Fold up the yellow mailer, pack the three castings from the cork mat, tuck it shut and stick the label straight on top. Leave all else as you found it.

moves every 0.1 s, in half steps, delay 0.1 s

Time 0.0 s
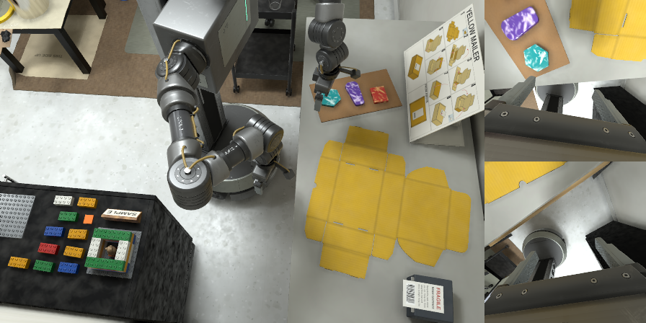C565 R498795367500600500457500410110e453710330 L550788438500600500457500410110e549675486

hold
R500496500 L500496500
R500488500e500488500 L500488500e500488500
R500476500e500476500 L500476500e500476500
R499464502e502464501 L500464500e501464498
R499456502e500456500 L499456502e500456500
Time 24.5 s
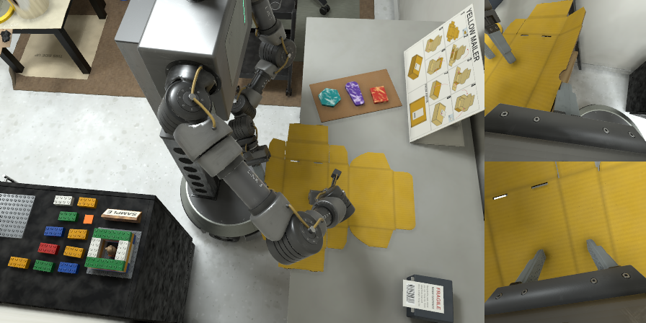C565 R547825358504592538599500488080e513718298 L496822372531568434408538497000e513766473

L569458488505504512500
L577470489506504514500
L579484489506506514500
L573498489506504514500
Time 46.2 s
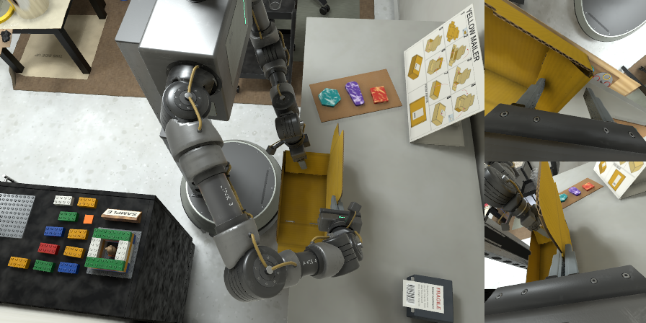C565 R549778341507557582599507487002e491699276 L531816392526597496493506600069e505769472

L552506489508528467481
L545512483499506464500
L542516480496500465489
L531512487497498476500
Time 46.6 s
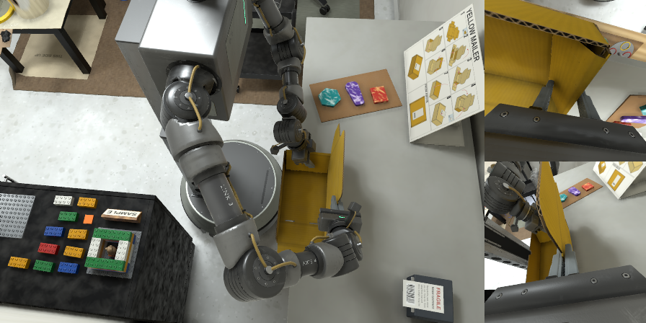C565 R549778341507557582599507487002e491699276 L541817389546589494513500599038e520763470

L520506498499498489490
L511502506499498497490
L508500509500500500490
L508500515500500500490
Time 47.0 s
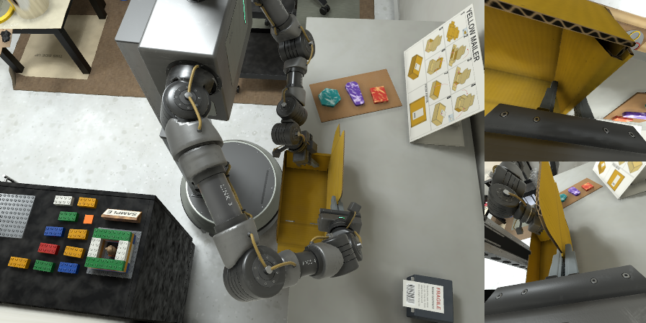C565 R549778341507557582599507486003e491699276 L544817389552585493513500599029e528759469

L506502521500498500471
L505502518
L503502511
hold
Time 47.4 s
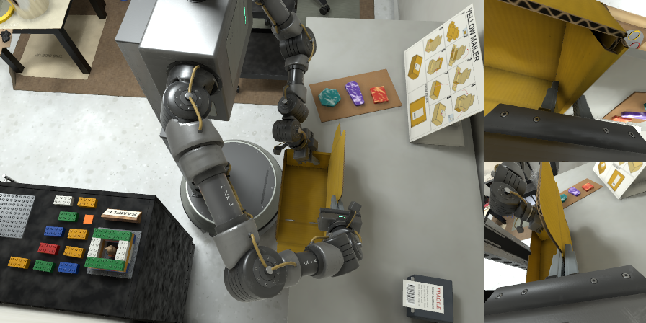C565 R549778342507556582599507486002e491699276 L544817391552585492513502599022e529759472

hold
hold
hold
L505506506506498500500
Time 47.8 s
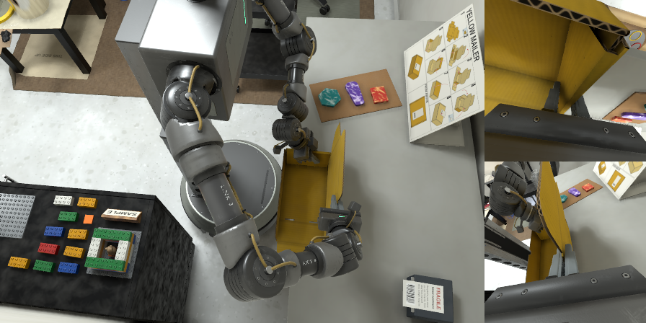C565 R549778342507556582599507487002e491699276 L544817391552585491513503599020e529759472

hold
hold
L503504505500498500500
L502502507495498503500
L502500507491498501500
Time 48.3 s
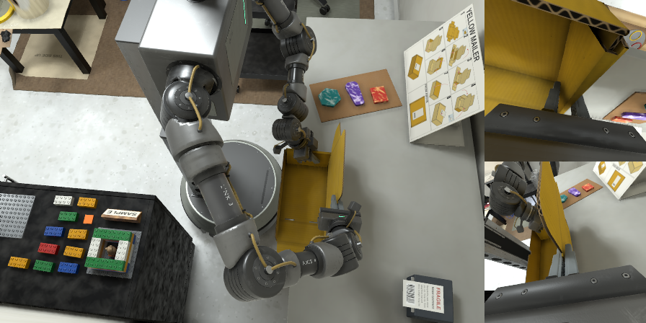C565 R549778342507556582599507486002e491699276 L544817392552585490513503599020e529759473

L503500505489498501500
hold
L501500503497500501500
hold
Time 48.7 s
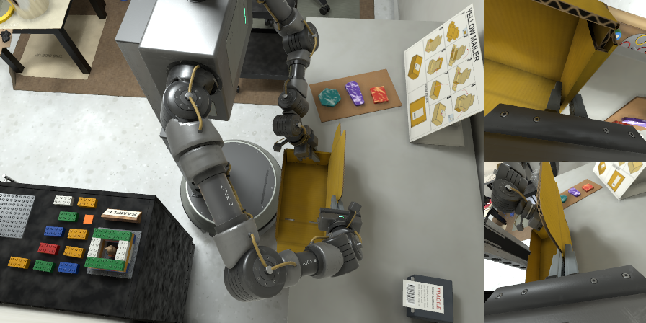C565 R549778342507556582599507486002e491699276 L544816392552584484513510599015e531758476

hold
L502502501
L502502501504498501500
L502502501509498499500
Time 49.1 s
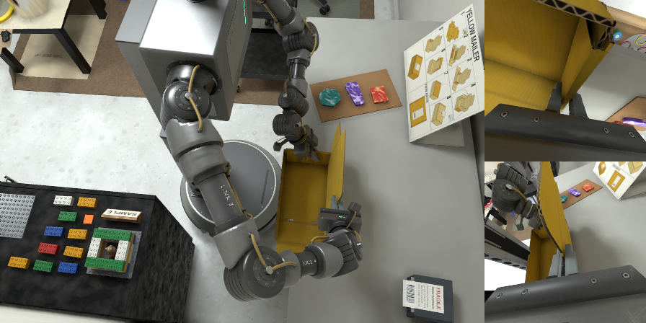C565 R549778342507556582599507487002e491699276 L544816392551584484513510599014e531759476

L502502501513498498500
L502502501515498498500
L502502501513498500500
hold
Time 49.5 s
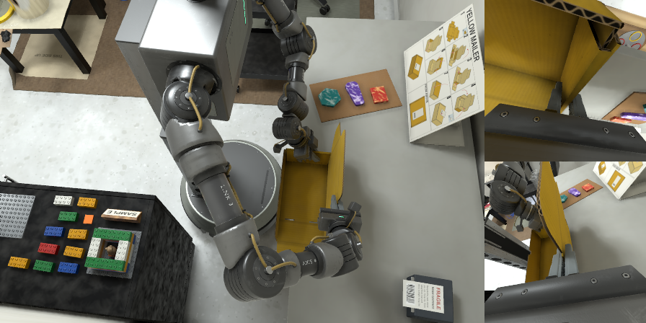C565 R549778342507556582599507487002e491699276 L544816392552585491513503599014e529759473

hold
hold
hold
hold
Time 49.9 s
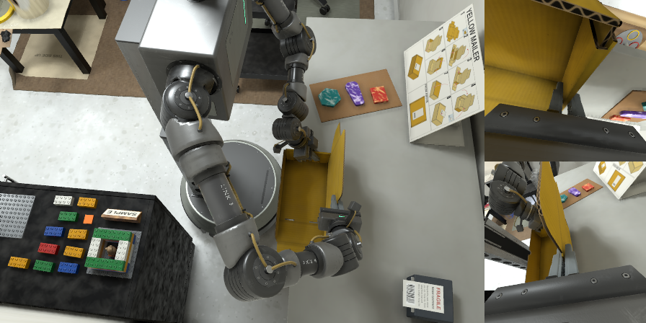C565 R549778342507557582599507487002e491699276 L544816393552585492513501599009e529759473

hold
R503508505499502504500 L517502505502502501500
R508504515499508504500 L531502514502508501500
R515502526501510504500 L546500527501510498500
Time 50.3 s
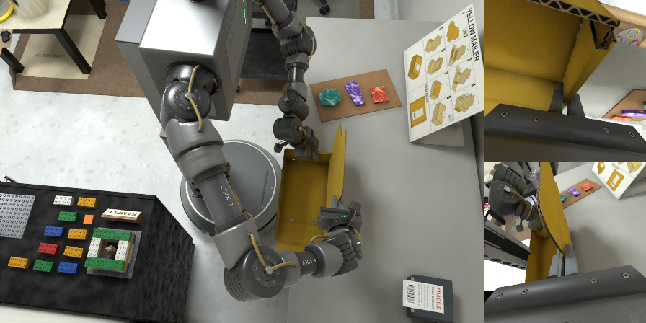C565 R550778342509557582599507484002e491699276 L546817393552585491516500599009e529759473

R519502533501510504500 L550500533501510498500
R519502533501508504500 L546500533500508500500
R516502528501506504500 L538500527500504500500
R508502515 L522500515
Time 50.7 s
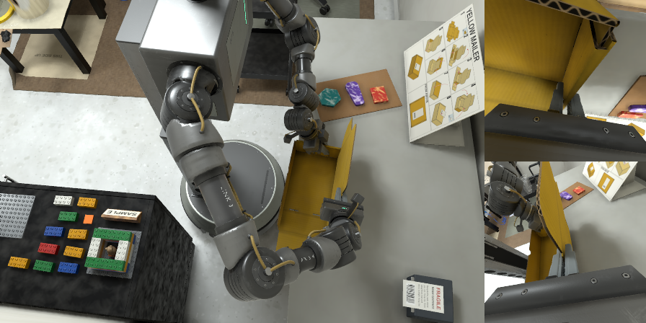C565 R554778348516557581597507476002e490702276 L554817399551585487524500597009e533758481

R502502507 L511500506500498500500
hold
hold
hold
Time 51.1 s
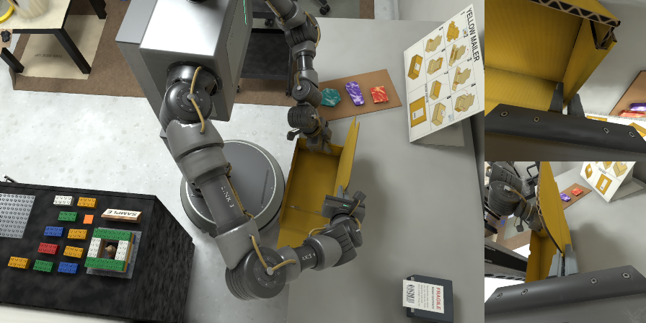C565 R555778349517557580596508475002e491702277 L556817400551585486525500597009e533758484

R497502501501496503512
R497502501501496503527
R500500500
R501496492
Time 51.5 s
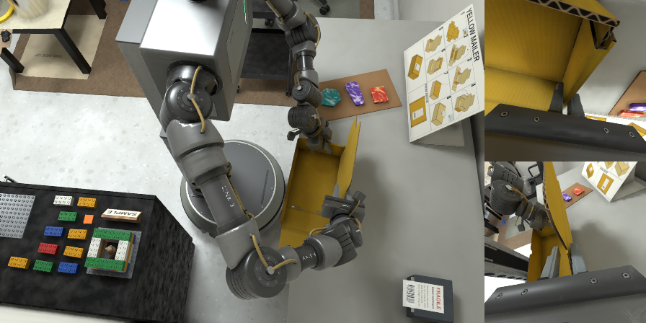C565 R555779349515557581597508476028e491702277 L557817400551585487524500597009e533758484

R492480458
R484466419
R475472394e457458476
R472498390496502499491
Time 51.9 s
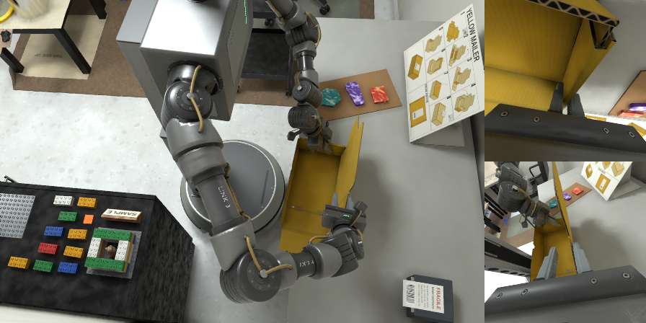C565 R553774339515557581597509476030e488699275 L557817400551585487524500597009e533758484

R484544405487504494500
R497586422481506488471
R505612443479506487500
R509618457483506488500
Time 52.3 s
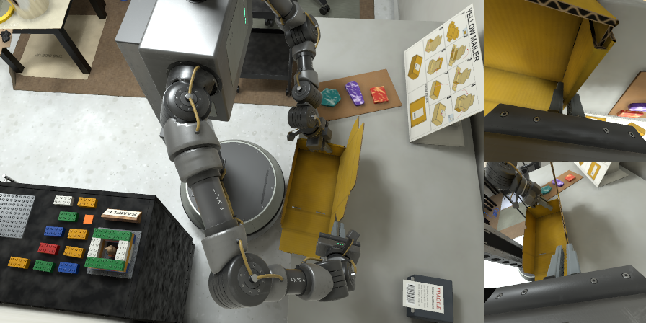C565 R550785320520563575596501473000e483697273 L557817400551585487524500597009e533758484

R512620475487504494500
R513620492
R518602522
R517582545499500497500
